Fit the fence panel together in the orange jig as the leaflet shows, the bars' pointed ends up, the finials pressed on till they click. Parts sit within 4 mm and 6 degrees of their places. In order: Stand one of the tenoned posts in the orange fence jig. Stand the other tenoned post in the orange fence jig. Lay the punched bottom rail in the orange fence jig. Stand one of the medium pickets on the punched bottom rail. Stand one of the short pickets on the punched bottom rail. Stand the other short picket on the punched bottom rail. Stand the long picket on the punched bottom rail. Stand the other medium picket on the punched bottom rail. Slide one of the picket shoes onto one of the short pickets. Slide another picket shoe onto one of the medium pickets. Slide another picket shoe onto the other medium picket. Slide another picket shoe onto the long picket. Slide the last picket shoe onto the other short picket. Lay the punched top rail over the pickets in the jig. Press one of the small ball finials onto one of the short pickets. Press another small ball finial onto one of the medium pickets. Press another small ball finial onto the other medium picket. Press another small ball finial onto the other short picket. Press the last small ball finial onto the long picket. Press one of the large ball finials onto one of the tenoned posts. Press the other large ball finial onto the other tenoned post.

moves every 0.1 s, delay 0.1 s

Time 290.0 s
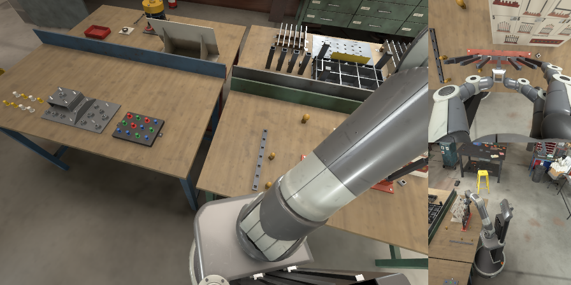C558 R658636339502599515596502471019t500476658i530594677m500518661r470593677e568532296 E490558

R500519503503499504500
R500518500506500499500
R499512498514500496500t500511494m500485493r500502499
R499504497522500494500t500512493m500483491
R499500495525500492500t500514492m500481490
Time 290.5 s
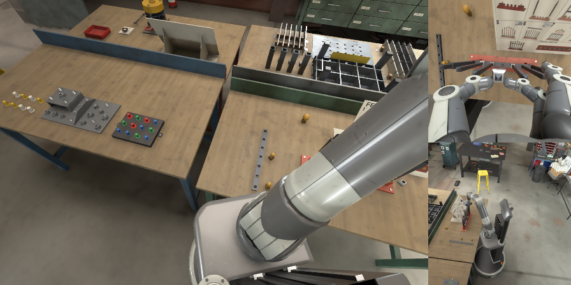C558 R658645340500595530596508474019t500476658i530594677m500518661r470594677e573535295 E490558

R499500496526501492500t500515491m500478488
R499500497527501492500t500517490m500476486
R499501497527500492500m500475485e511500470
R499501497527500492500
R500502497527501492500
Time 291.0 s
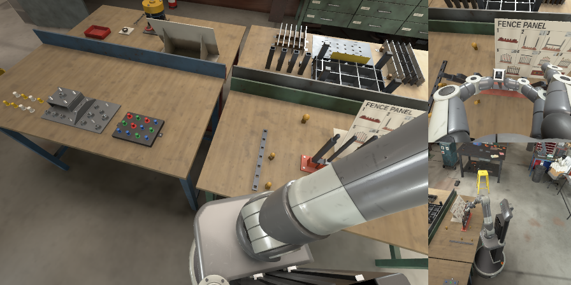C558 R658645340512569571597505478019t500476658i530594677m500518661r470595676e575532280 E490558

R500502498527501492500e529516485
R500502498527500492500e535522492
R500503499527500492500e540529496
R500503499526500493500e540532498
R501502500516500496500
